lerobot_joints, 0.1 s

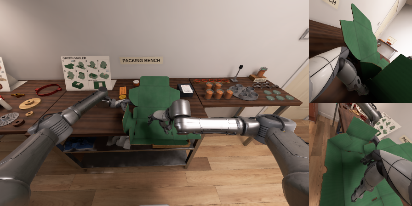R joints 53 47 -71 126 40 -61 43, 536 -31 840, -1 0 -100, 64 77 0, 104, tips 9 -10 133, 25 112 135, 6 113 136, -12 114 131. L joints 55 36 -48 50 135 -68 -17, 695 121 821, -54 -72 -44, -80 61 0, 91, tips 10 3 134, 25 -105 135, 6 -104 136, -11 -105 131. Torso joints 677. Base. Camera 141 -2 1384, 75 -2 -66, -3 -100 0
{"right_j1.pos": 53.4, "right_j2.pos": 46.8, "right_j3.pos": -70.5, "right_j4.pos": 126.4, "right_j5.pos": 40.3, "right_j6.pos": -61.3, "right_j7.pos": 43.0, "right_grip.pos": 100, "right_thumb_x.pos": 8.7, "right_thumb_y.pos": -10.1, "right_thumb_z.pos": 133.0, "right_index_x.pos": 24.8, "right_index_y.pos": 112.4, "right_index_z.pos": 134.7, "right_middle_x.pos": 6.2, "right_middle_y.pos": 113.1, "right_middle_z.pos": 135.6, "right_ring_x.pos": -11.7, "right_ring_y.pos": 113.6, "right_ring_z.pos": 131.3, "left_j1.pos": 55.1, "left_j2.pos": 35.9, "left_j3.pos": -48.3, "left_j4.pos": 49.9, "left_j5.pos": 134.6, "left_j6.pos": -67.8, "left_j7.pos": -16.6, "left_grip.pos": 88, "left_thumb_x.pos": 9.9, "left_thumb_y.pos": 2.8, "left_thumb_z.pos": 133.8, "left_index_x.pos": 24.6, "left_index_y.pos": -104.9, "left_index_z.pos": 135.4, "left_middle_x.pos": 6.3, "left_middle_y.pos": -104.3, "left_middle_z.pos": 135.6, "left_ring_x.pos": -11.1, "left_ring_y.pos": -105.4, "left_ring_z.pos": 131.4, "t1.pos": 677.5, "forward.pos": 0.0, "left.pos": 0.0, "turn_left.pos": 0.0}

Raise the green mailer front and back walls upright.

{"right_j1.pos": 52.3, "right_j2.pos": 41.6, "right_j3.pos": -70.2, "right_j4.pos": 128.1, "right_j5.pos": 32.8, "right_j6.pos": -71.4, "right_j7.pos": 55.1, "right_grip.pos": 100, "right_thumb_x.pos": 8.4, "right_thumb_y.pos": -10.0, "right_thumb_z.pos": 133.1, "right_index_x.pos": 24.7, "right_index_y.pos": 111.9, "right_index_z.pos": 134.7, "right_middle_x.pos": 6.2, "right_middle_y.pos": 113.1, "right_middle_z.pos": 135.6, "right_ring_x.pos": -11.3, "right_ring_y.pos": 113.3, "right_ring_z.pos": 131.4, "left_j1.pos": 55.1, "left_j2.pos": 35.9, "left_j3.pos": -48.3, "left_j4.pos": 49.9, "left_j5.pos": 134.6, "left_j6.pos": -67.8, "left_j7.pos": -16.7, "left_grip.pos": 88, "left_thumb_x.pos": 10.3, "left_thumb_y.pos": 2.5, "left_thumb_z.pos": 134.4, "left_index_x.pos": 24.6, "left_index_y.pos": -104.8, "left_index_z.pos": 135.4, "left_middle_x.pos": 6.3, "left_middle_y.pos": -104.5, "left_middle_z.pos": 135.6, "left_ring_x.pos": -11.2, "left_ring_y.pos": -105.6, "left_ring_z.pos": 131.4, "t1.pos": 677.5, "forward.pos": 0.0, "left.pos": 0.0, "turn_left.pos": 0.0}
